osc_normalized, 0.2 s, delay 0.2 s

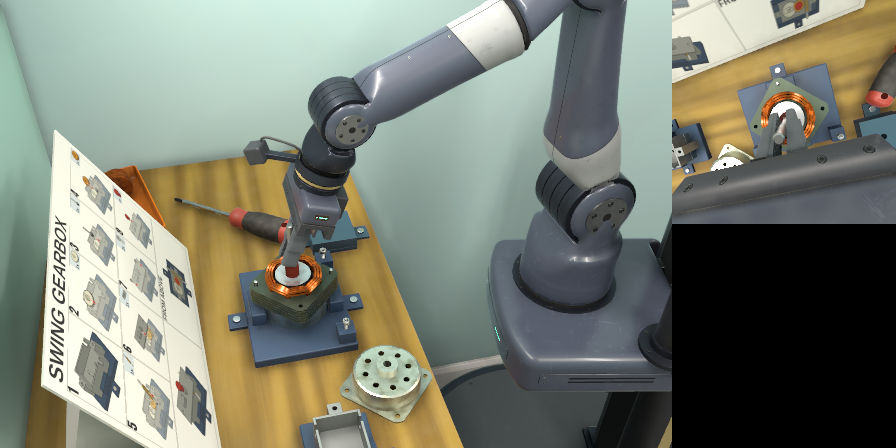R 492 127 119, 33 7 -94, 22 -98 1, 9. Base. Camera 417 885 791, 1 -77 -63, -100 0 -1

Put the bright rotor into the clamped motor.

[0.001, 0.004, -0.030, 0.000, 0.000, 0.000, 1.00, 0.000, 0.000, 0.000]
